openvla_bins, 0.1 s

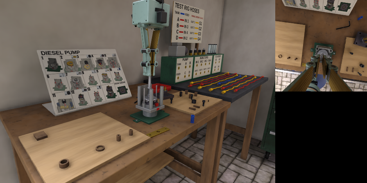R 45 -85 681, -2 97 24, 72 -15 68, 9. Camera 283, 1 -97 -26

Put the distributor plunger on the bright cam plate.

128 133 130 128 128 128 0
